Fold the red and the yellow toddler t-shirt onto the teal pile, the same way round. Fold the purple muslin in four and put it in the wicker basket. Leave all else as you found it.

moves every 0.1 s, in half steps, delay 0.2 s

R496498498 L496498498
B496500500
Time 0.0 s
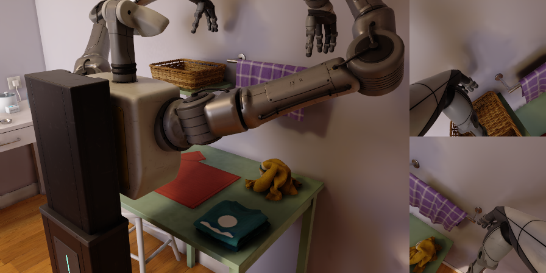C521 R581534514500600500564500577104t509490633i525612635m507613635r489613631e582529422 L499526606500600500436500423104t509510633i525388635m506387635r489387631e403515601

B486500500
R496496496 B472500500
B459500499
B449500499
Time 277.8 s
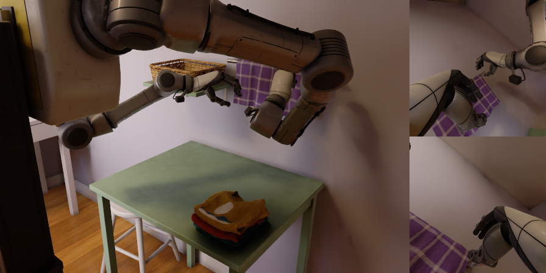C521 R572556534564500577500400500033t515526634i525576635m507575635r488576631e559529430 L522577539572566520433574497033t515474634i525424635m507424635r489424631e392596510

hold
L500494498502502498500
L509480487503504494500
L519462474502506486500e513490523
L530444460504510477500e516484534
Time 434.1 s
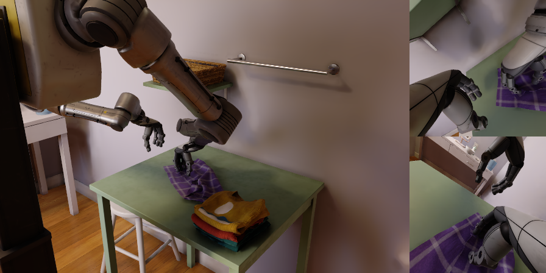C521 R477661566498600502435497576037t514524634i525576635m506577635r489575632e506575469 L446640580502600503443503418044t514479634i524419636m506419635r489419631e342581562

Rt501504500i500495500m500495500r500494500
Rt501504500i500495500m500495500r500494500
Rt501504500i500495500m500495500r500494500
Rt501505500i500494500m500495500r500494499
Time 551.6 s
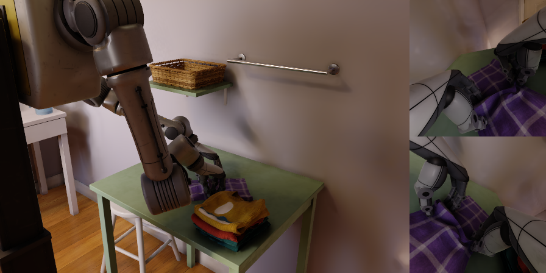C521 R505661520504600502594496535000t517540636i525554636m507556636r489551632e475600423 L502661548503597477400503503035t514479634i525429636m507427635r489425631e396576560

Rt505537483 L498502496t501495500i500507500m500505500r500504500
Rt505537483 Lt501494500i500507500m500505500r500504500
Rt505537484 Lt501494500i500507499m500505500r500504500
Rt505537483 Lt501494500i500507499m500505500r500504500
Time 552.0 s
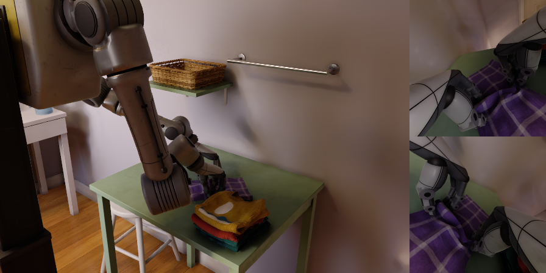C521 R505661520504600502594496535000t517540636i525554636m507556636r489551632e475600423 L502661548503597477400504503023t515474634i525437636m507433635r489430631e396576560

Rt505537483 Lt501494500i500506500m500505500r500504500
Rt505537483 Lt501494500i500505500m500505500r500504500
Rt505537483 L498502496t501494500i500505499m500505500r500504500
Rt505537483 Lt501494500m500505500r500504500
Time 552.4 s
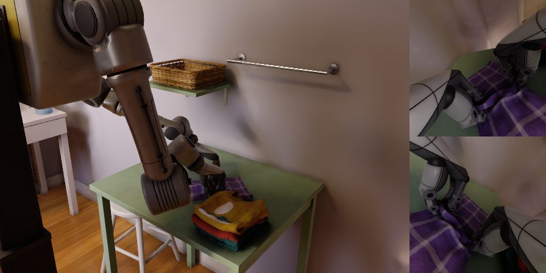C521 R505661520504600502594496535000t517540636i525554636m507556636r489551632e475600423 L502661548503597477400504503010t516467634i525444636m507439635r489435631e396576560

Rt505537484 Lt501494500m500505500r500504500
Rt505537483 Lt501493499m500505500r500504500
Rt505537483 Lt501496499m499505500r500504500
Rt505537483 L498504498t501488497i498506498m499503499r500506500
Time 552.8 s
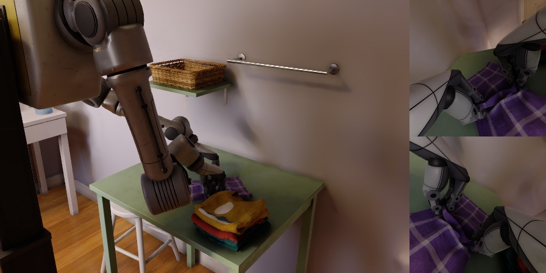C521 R505661520504600502594496535000t517540636i525554636m507556636r489551632e475600423 L502661548503597477400504503002t516464635i526447635m507444635r489440631e396576560

Rt505537483 Lt503477492i496511495m499505497r500506500
Rt505537483 Lt504467486i495517492m499508495r500505500
Rt505537483 Lt504467486i495518492
Rt505537483 Lt504468486
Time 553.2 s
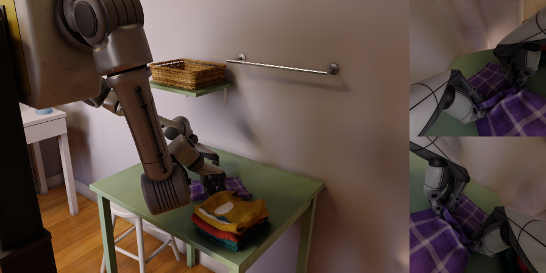C521 R505661520504600502594496535000t517540636i525554636m507556636r489551632e475600423 L502661548503597477400504503000t516462635i525447635m506445635r489447631e396576560

Rt505537483 Lt504468486
Rt505537483 Lt504467486
Rt505537483 Lt504467486
R500502498t505537483 L496502498t504468486
R500496498t505537483 L496496498t504468486
R498486498t505537483 L496488500500502502500t504468486
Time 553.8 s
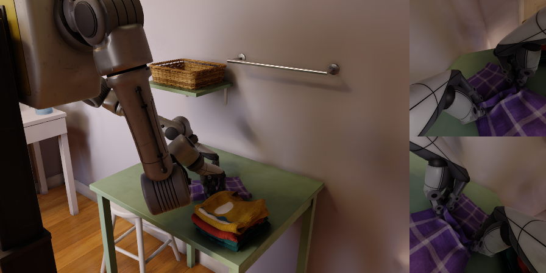C521 R505661520504600502594496535000t517540636i525554636m507556636r489551632e475600423 L502661548503597477400504503000t516462635i525448635m506445635r489449631e396576560

R498476500t505537484 L498476500502502502500t504468486
R496470500500498500500t505537484 L496468500502502500500t504468486
R496468500t505537484 L494468499t504468486
R496468500500498500500t505537484 L496468498502502500500t504468486
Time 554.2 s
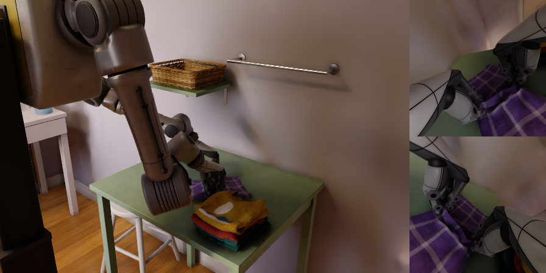C521 R505658520503600501594496535000t517540636i525554636m507557637r489551632e475600422 L502658548502598478400503504000t516462635i525448635m506446635r489449631e395575561

R496468500t505537484 L498468498t504468486
R498468500t505537484e510498501 L496468500502502500500t504468486
R498468500t505537484 L496468498t504468486
R496468498500498500500t505537484 L496468498502502500500t504468486
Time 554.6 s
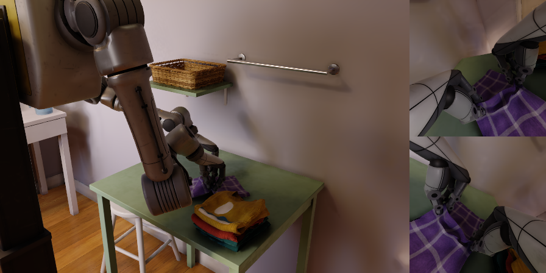C521 R504651521503600502593497536000t517540636i525554636m507557637r489551632e476600422 L501651548502598479400503506000t516462635i525448635m506446635r489449631e392574564

R496468498t505537484 L496468498502502500500t504468486e498484518
R496468496502498500500t505537484 L496468498502502500500t504468486
R496468498t505537484 L496468498502502500500t504468486
R496470498t505537484 L496468498502502500500t504468486
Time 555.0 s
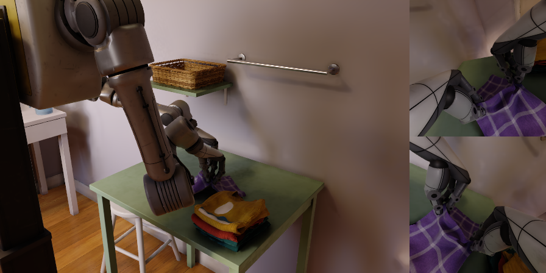C521 R504645520503600502593496537000t517541636i525554636m507557637r489551632e477599421 L500645548502598481400503507000t516462635i525448635m506446635r489449631e390572568

R496470498t505537484 L496468498502504500500t504468486
R496468498502500502500t505537483 L496468498t504468486
R496468496t505537483e510498499 L494468497t504468486
R496468496504498502500t505537483 L494468497502500500500t504468486
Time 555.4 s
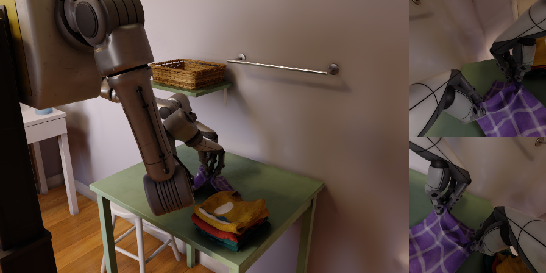C521 R503638520503600503592496538000t517541636i525554636m507557637r489551632e477599421 L500638548502598482400504509000t516462635i525448635m506446635r489449631e389570571

R496468496504498502500t505537483 L496468496t504468486
R496470496504498502500t505537483 L496468498502500500500t504468486
R496470496504500502500t505537483 L496468498502500500500t504468486
R496468496504500502500t505537483 L496470498502500500500t504468486
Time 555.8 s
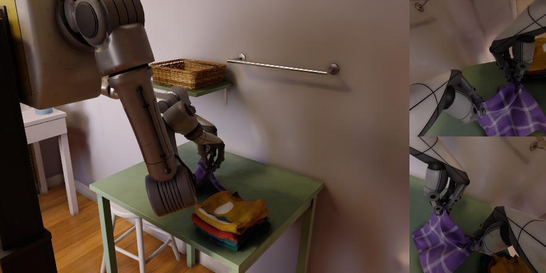C521 R503632520501600506592496539000t517541636i525554636m507557637r489551632e478599420 L499632548502599483400504509000t516462635i525448635m506446635r489449631e388568573

R496468496504500502500t505537483 L496468496t504468486
R498470496504498502500t505537483 L496470496502500500500t504468486
R498474498t505537483 L496474496t504468486
R498478496502500502500t505537483 L496478496t504468486
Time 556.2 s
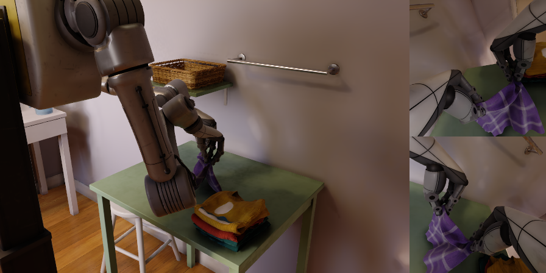C521 R502625520500600509592496539000t517541636i525554636m507557637r489551632e478599420 L499625548502599485400504509000t516462635i525448635m506446635r489449631e386566575

R496482498t505537483 L498482498t504468486
R496488498t505537483 L498488498t504468486
Rt505537483 L498494498t504468486
Rt505537483 Lt504468486
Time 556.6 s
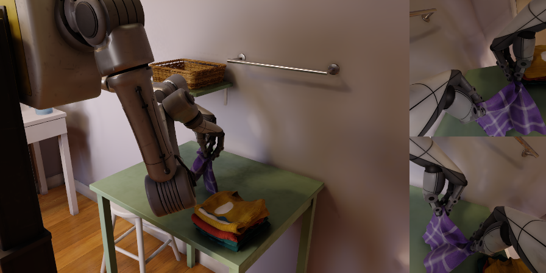C521 R502621519499599511592497539000t517541636i525554636m507557637r489551632e478599420 L498621548502599485400504509000t516462635i525448635m506446635r489449631e386565576

Rt505537483 Lt504468486
Rt505537483 Lt504468486
Rt505537483 Lt504468486
Rt505537483 Lt504468486
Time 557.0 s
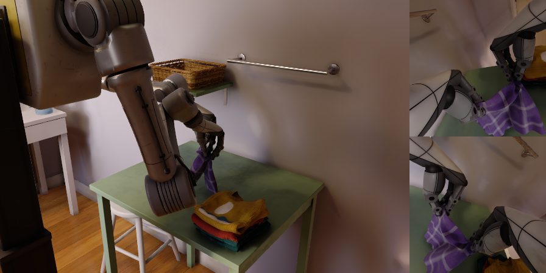C521 R502621519499599510592497539000t517541636i525554636m507557637r489551632e478599420 L498621548502599485400504509000t516462635i525448635m506446635r489449631e386565576

Rt505537483 Lt504468486
Rt505537483 Lt504468486
Rt505537483 Lt504468486
Rt505537483 Lt504468486
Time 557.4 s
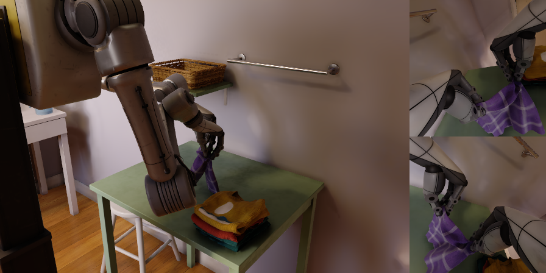C521 R502621519499599510592497539000t517541636i525554636m507557637r489551632e478599420 L498621548502599485400504509000t516462635i525448635m506446635r489449631e386565576

Rt505537483 Lt504468486
Rt505537483 Lt504468486
Rt505537483 Lt504468486
Rt505537483 Lt504468486
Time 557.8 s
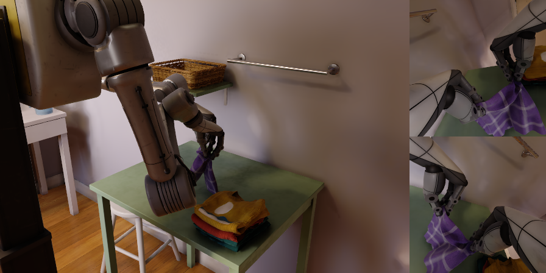C521 R502621519499599510592497539000t517541636i525554636m507557637r489551632e478599420 L498621548502599485400504509000t516462635i525448635m506446635r489449631e386565576

Rt505537483 Lt504468486
Rt505537483 Lt504468486
Rt505537483 Lt504468486
Rt505537483 Lt504468486
R500496498502498500500t505537483 L498496498502500500500t504468486
R502486498502494498500t505537483e518494498 L496486498502496500500t504468486
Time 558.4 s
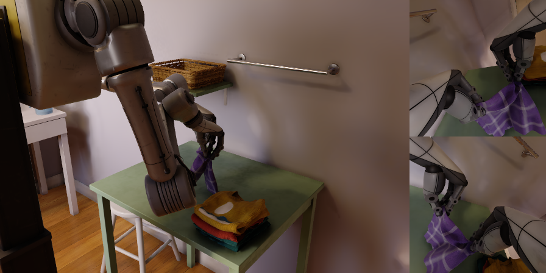C521 R502621519499599510592497539000t517541636i525554636m507557637r489551632e478599420 L498621548502599485400504509000t517462635i525448635m506446635r489449631e386565576

R506474499502490498500t505537483e528490499 L494472497502490498500t504468486
R510458499500482496500t505537483 L491458495504486496500t504468486
R512444501500478496500t505537484 L489446493506482495500t504468486
R512440503502476496500t505537484 L489440495506480495500t504468486
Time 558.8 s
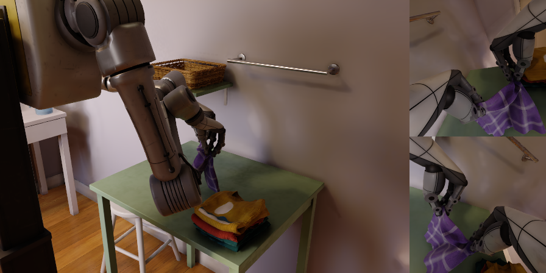C521 R503617519500599511590495544000t517541636i525554636m507557637r489551632e481598419 L498617548504599486400505504000t516462635i525448635m506446635r489449631e385565576

R513440505502476496500t505537483 L490440497506480495500t504468486
R513440505501476494500t505537483e551478508 L490442497506482497500t504468486
R511438507501478494500t505537483e552476512 L490440499504482498500t504468486
R509440509501478494500t505537483e548476515 L492438499504480496500t504468486
